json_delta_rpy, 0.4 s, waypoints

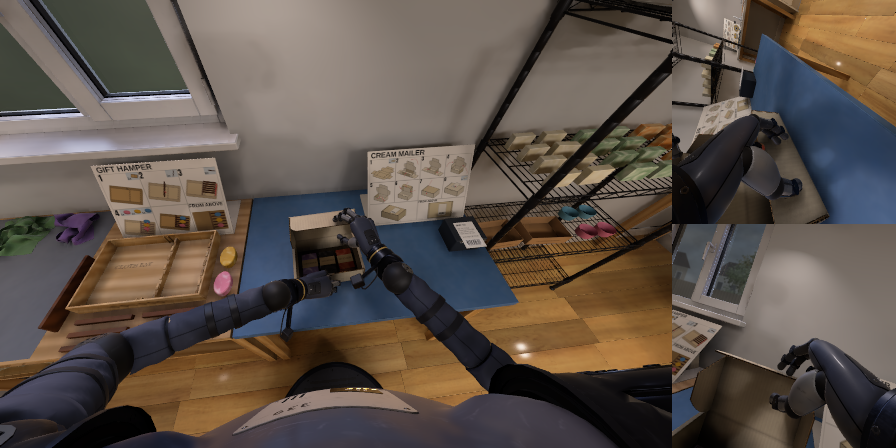R 515 -52 229, 61 52 -60, 67 6 74, 36, tips 15 21 125, 23 73 125, 4 72 123, -10 40 65, -22 39 59. L 422 18 44, 53 0 -85, 0 100 0, 63, tips 15 -8 124, 24 -85 125, 6 -86 125, -10 -40 66, -21 -39 59. Base. Head -5 52. Camera 122 -7 754, 61 -5 -79, -9 -100 0

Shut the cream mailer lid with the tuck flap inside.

{"right": {"position": {"x": 28.4, "y": 13.2, "z": 45.7}, "rotation": {"roll": -6.9, "pitch": 28.7, "yaw": -3.8}, "grip": 0.38, "thumb": {"thumb_x": -0.2, "thumb_y": -0.2, "thumb_z": 0.0}, "index": {"index_x": -0.1, "index_y": 0.4, "index_z": 0.8}, "middle": {"middle_x": 1.5, "middle_y": 0.5, "middle_z": 1.5}, "ring": {"ring_x": 0.0, "ring_y": 0.0, "ring_z": 0.3}, "little": {"little_x": 1.0, "little_y": 0.0, "little_z": 1.2}}, "left": {"position": {"x": 1.3, "y": 0.3, "z": -0.9}, "rotation": {"roll": 0.0, "pitch": 0.1, "yaw": 0.0}, "thumb": {"thumb_x": 0.2, "thumb_y": -0.4, "thumb_z": -0.2}, "ring": {"ring_x": -0.1, "ring_y": -0.1, "ring_z": -0.3}, "little": {"little_x": 0.2, "little_y": 0.0, "little_z": 0.4}}, "base": {"forward": -0.1, "left": 0.0, "turn_left": 0.0}}
